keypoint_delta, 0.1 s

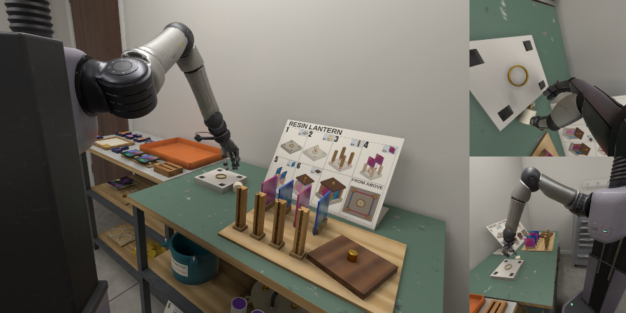R 0 349 948, 17 91 -38, 53 24 81, 46, tips 12 10 105, 20 68 106, 6 69 106, -9 34 56. Base. Camera 438, 1 31 95, 100 -4 0

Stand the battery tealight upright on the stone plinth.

R522509505462481478499490454t500500500i500500500r500499499 B500500500
